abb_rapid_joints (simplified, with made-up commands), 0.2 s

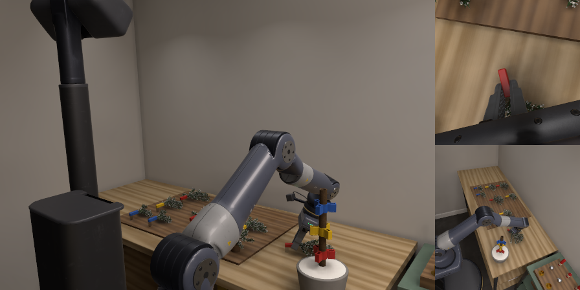R joints 3 63 52 21 80 51, 615 53 29, -22 36 -90, 87 50 -1, 11. Torso joints 507. Base. Camera -425 -516 590, 75 64 -18, 65 -76 -4
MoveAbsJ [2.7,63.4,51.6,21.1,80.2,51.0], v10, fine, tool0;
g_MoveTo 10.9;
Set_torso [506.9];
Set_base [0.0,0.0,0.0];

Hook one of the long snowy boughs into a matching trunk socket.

MoveAbsJ [2.7,62.8,51.6,21.0,80.9,51.3], v40, fine, tool0;
g_MoveTo 0.0;
Set_base [-0.1,-0.1,0.0];
